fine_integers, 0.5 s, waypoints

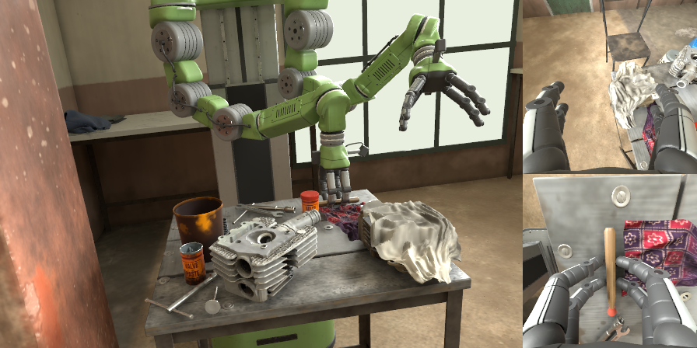R 393 169 15, 0 0 -100, 100 0 0, 18, tips 18 -17 147, 18 16 147, -18 16 147, -18 -17 147. L 576 346 237, 72 -18 -67, -24 -97 0, 126, tips 18 74 147, 18 -74 147, -18 -74 147, -18 74 147. Base. Camera 1329 -104 398, -95 9 -29, 12 99 -9
39284,16875,1487,22248,22162,13,1777,1842,-1732,14680,1842,1645,14665,-1842,1647,14666,-1842,-1659,14666,57594,34574,23663,27596,-3371,12305,12610,1842,7399,14658,1842,-7401,14657,-1842,-7401,14657,-1842,7406,14655,0,0,0

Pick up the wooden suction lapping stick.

39167,16840,1208,22246,22163,18,984,1842,-1198,14661,1842,1187,14650,-1842,1188,14646,-1842,-1237,14632,57592,34568,23662,27608,-3378,12297,12610,1842,7401,14657,1842,-7410,14652,-1842,-7410,14652,-1842,7409,14653,-12,2,1
